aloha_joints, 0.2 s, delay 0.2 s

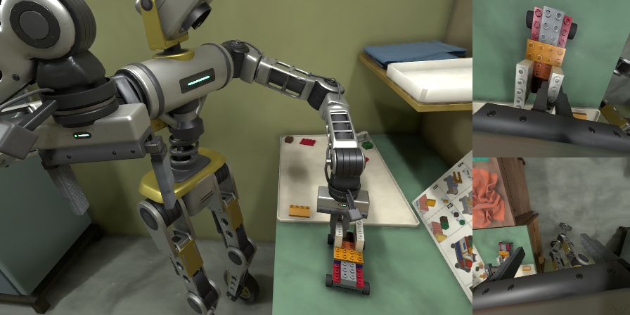R joints 118 83 -84 124 -67 115 -79, 289 -340 400, 0 0 -100, -81 -59 0, 110. L joints 67 20 -89 82 -111 80 -8, 457 65 75, 0 0 -100, -95 -33 0, 15. Torso joints 479. Base. Camera 587 -455 609, -56 66 -51, 80 60 -10
[1.167, 0.356, -1.557, 1.430, -1.932, 1.400, -0.136, 0.13, 2.053, 1.445, -1.471, 2.170, -1.170, 2.006, -1.379, 1.00, 0.479, 0.000, 0.000, 0.000]

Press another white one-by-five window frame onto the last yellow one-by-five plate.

[1.141, 0.342, -1.569, 1.393, -1.949, 1.368, -0.149, 0.00, 2.051, 1.439, -1.473, 2.164, -1.172, 2.004, -1.380, 1.00, 0.479, 0.000, 0.000, 0.000]
